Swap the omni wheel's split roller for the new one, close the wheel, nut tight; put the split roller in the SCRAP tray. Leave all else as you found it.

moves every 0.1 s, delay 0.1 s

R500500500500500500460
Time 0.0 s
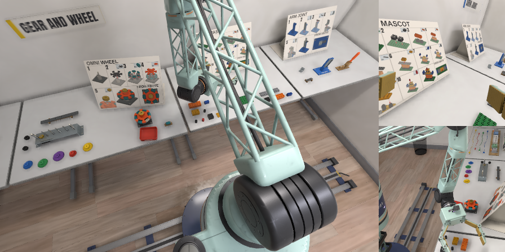C560 R548680446557533575580495441176e492536402

R494500497502503503460
R484500492506508508460
R470500485511515516460
R458500480516521523460
R452499477519526527460
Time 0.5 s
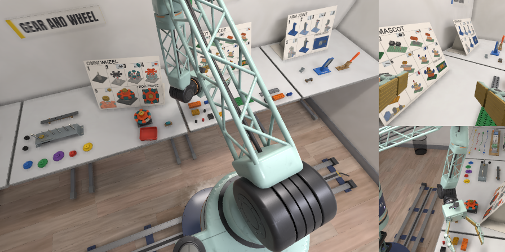C560 R538680440563535569567521429123e478533395

R450500476520528529460
R452500477520529529461
R455501478520529529500
R456501479520530530500
R457501480520531530500
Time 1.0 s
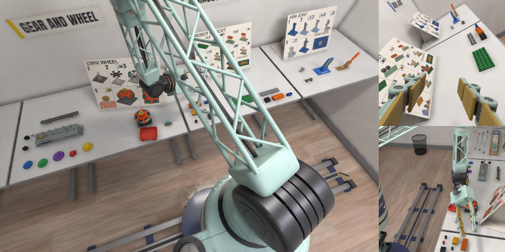C560 R515680429572547551506569428070e459523378

R458500480519531530500
R459501480518532529500
R460500480517533529500
R459501481517534528500
R459500482516535528500
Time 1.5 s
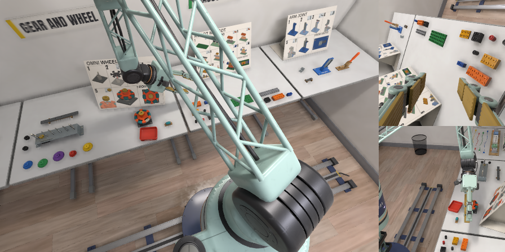C560 R496681419569565533445576466070e457513369

R460501481515536527500
R460500482513537526500
R459501481512538525500
R459500481511538525500
R459500481511540524500
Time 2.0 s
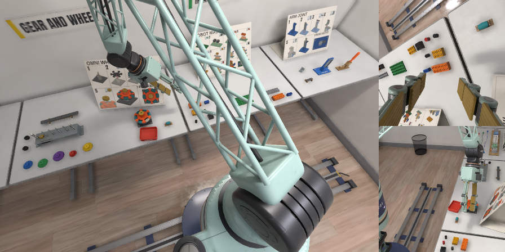C560 R473681409549586514417541538070e462500361

R459500481509541523500
R458501481507541522500
R458500481506542521500
R458499480506543520500
R457500480504543518500
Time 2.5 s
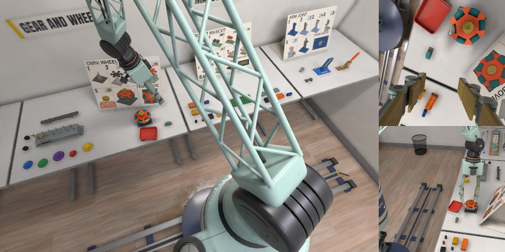C560 R455681400526596504452509587070e465494358

R457500480503544517500
R461502482502543516500
R467505484501541515500
R476509488500530511500
R484514493499515506500
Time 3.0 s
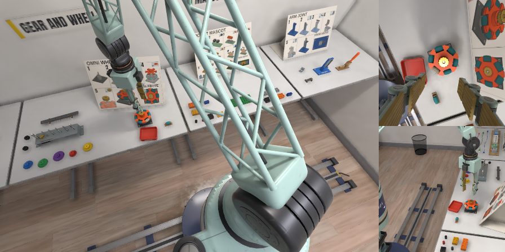C560 R435682391504600501523498597070e464490354

R490513496
R495507498
R499501499
hold
R500500500500500501472
